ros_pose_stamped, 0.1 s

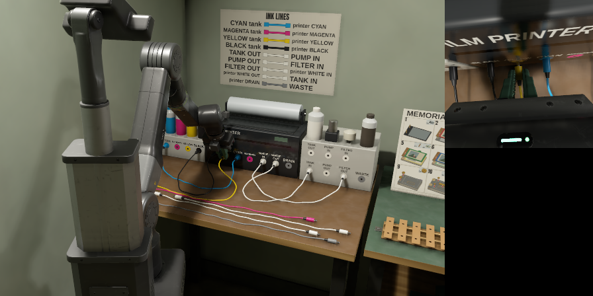R 647 -251 60, 45 -21 -87, -41 -91 0, 12. Camera -968 -224 737, 93 -1 -37, -1 -100 0
pose: {position: {x: 0.6473, y: -0.2513, z: 0.0604}, orientation: {x: 0.945, y: -0.205, z: 0.249, w: 0.055}}
gripper: {position: 0.0116}

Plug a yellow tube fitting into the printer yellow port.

pose: {position: {x: 0.6547, y: -0.2546, z: 0.0608}, orientation: {x: 0.945, y: -0.205, z: 0.250, w: 0.055}}
gripper: {position: 0.0000}
